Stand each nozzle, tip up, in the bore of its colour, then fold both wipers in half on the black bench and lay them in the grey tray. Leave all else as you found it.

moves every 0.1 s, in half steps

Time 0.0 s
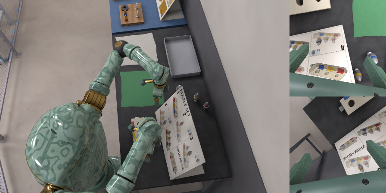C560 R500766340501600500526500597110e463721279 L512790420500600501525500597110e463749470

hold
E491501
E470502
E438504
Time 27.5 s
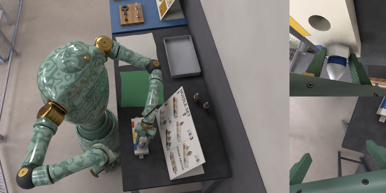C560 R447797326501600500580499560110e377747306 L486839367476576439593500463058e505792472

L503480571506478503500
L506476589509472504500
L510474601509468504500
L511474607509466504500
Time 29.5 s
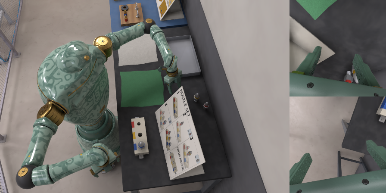C560 R447797326501600500580499560110e377747306 L541826452517595473570507571064e499770531

L611486496513466504500
L609482484513464504500
L600482471512466505500
L590484465512468505500
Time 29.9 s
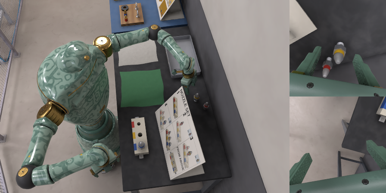C560 R447797326501600500580500560110e377747306 L564823450518597485551504586064e508767514

L559502474508478503500
L527520486504490500500
L507520496
hold
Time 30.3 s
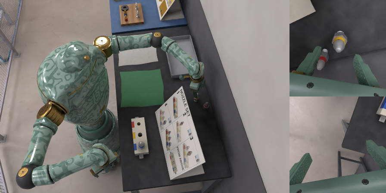C560 R447797326501600500580499560110e377747306 L572825447517598491542501591064e511768502

hold
hold
hold
hold
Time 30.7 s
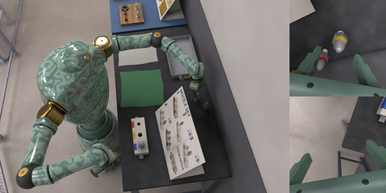C560 R447797326501600500580499560110e377747306 L572826447518598491542501591064e511768502

L500512500
L501526502
L501540502502498499500
L501548502
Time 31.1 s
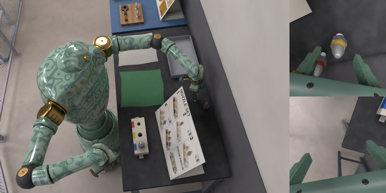C560 R447797326501600500580499560110e377747306 L572832447518598492541500591064e511770502

L500550500499500498500
L502548499
L502540499
L502530499
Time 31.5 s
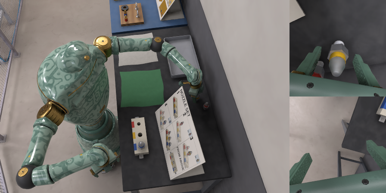C560 R447797326501600500580499560110e377747306 L572841447518598491541500591064e510775500

L503514501
L500504500
hold
L498498501500500500460
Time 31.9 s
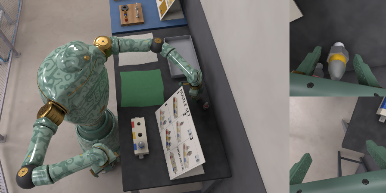C560 R447797326501600500580499560110e377747306 L573843447519598492541500591064e510776500

L500498500500500500460
L500498500500500500460
L500500500500500500490
L500500500500500500490
L500500500500500500490
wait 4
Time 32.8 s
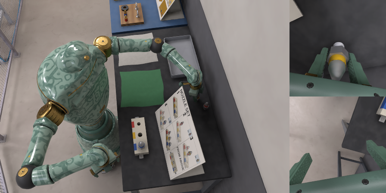C560 R447797326501600500580499560110e377747306 L573843447518598492541500591039e510776499

L500480500
L496458502
L488428506499502498500
L473416514498506496500e495456547
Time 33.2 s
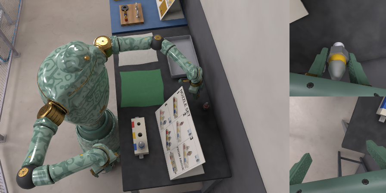C560 R447797326501600500580499560110e377747306 L572835447519598492542500591039e510773502

L443438525496514493500
L411476537493520490500
L391496537493522490500
L385494526495522494500
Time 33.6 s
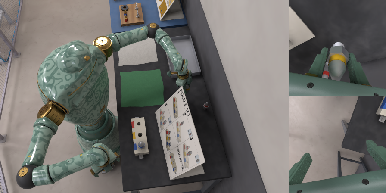C560 R447797327501600500580499560110e377747306 L553828454525596484554500584039e505769522

L385490508498518496500
L384486493500512500500
L386482476502506504500
L391478460504504507500
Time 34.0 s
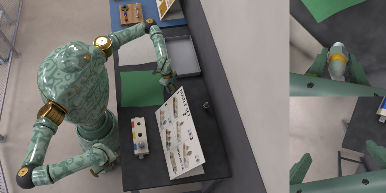C560 R447797326501600500580499560110e377747306 L530825451524596482560500580039e500768531

L397480445505502509500
L403484435506498508500e534478435
L409490425505498506500e538476417
L418494416504498507500
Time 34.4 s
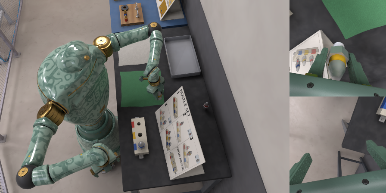C560 R447797326501600500580500560110e377746306 L511822436519597486560500580039e506764518

L426500410504498507500
L435502405503496505500
L440502403
L442500402499498503500
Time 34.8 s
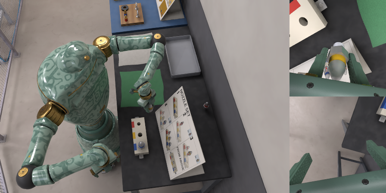C560 R447797326501600500580500560110e377747306 L498823416516598488558500582039e512761493

L446500400
L449500398501500502500
L453498396500502500500
L455498400
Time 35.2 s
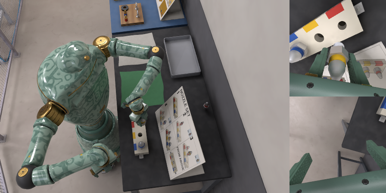C560 R447797326501600500580500560110e377747306 L488823394516598489558500582039e509759468

L466510421496502500500e475520425
L477526447
L491538473
L498538492
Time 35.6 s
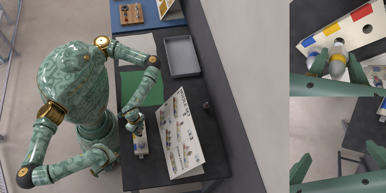C560 R447797326501600500580499560110e377746306 L484830384515598488558501581039e504764456

L500524500
L501506502
hold
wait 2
L501502502
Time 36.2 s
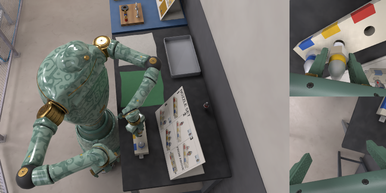C560 R447797326501600500580499560110e377746306 L484832384515598487558501581039e505766456

L503506501
L501510502
L500510500
L498508501
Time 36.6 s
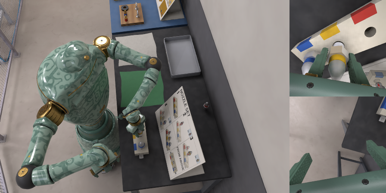C560 R447797326501600500580499560110e377746306 L484834385515598487558501581039e505768457

L498508501
L499508503
L501510502
L500510500
